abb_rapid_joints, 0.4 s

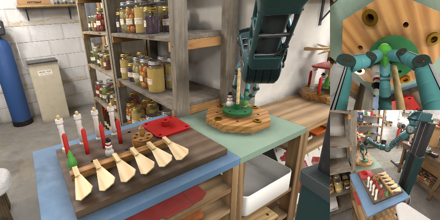R joints 31 32 75 -10 -71 -162, 528 -288 898, -1 5 -100, -66 75 4, 9, tips 0 -13 151, 11 6 152, -11 6 152. Torso joints 722. Base. Camera -216 317 1213, 88 -30 -36, -35 -94 -6
MoveAbsJ [31.4,32.2,75.3,-9.6,-71.1,-162.4], vmax, fine, tool0;
g_MoveTo 9.1;
Set_thumb [0.0,-13.1,151.4];
Set_index [11.0,6.4,151.6];
Set_middle [-11.0,6.4,151.6];
Set_torso [721.6];
Set_base [0.0,0.0,0.0];

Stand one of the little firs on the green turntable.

g_MoveTo 10.4;
Set_thumb [0.0,-14.6,151.6];
Set_index [12.2,7.0,151.7];
Set_middle [-12.2,7.0,151.7];
